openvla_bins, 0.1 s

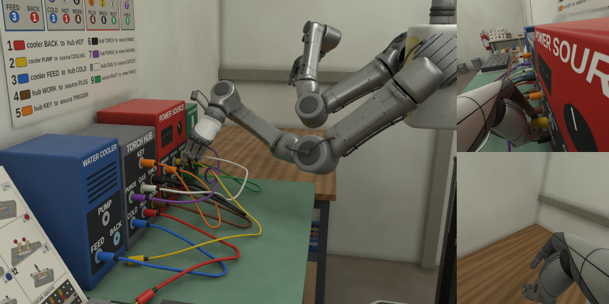R 264 -286 1832, -41 90 13, -21 -23 95, 18, tips 15 27 134, 16 75 136, 7 47 80, -11 43 71. L -127 25 1312, -46 84 30, 10 -29 95, 5, tips 16 -35 135, 19 -63 137, 7 -48 68, -12 -47 60. Base. Camera 507, 0 -96 -27

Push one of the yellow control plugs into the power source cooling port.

128 128 128 128 128 128 43 128 128 128 128 128 128 128 128 128 128 128 128 128 128 128 128 128 128 0 128 125 126 128 131 126 128 128 128 128 128 128 128 128 128
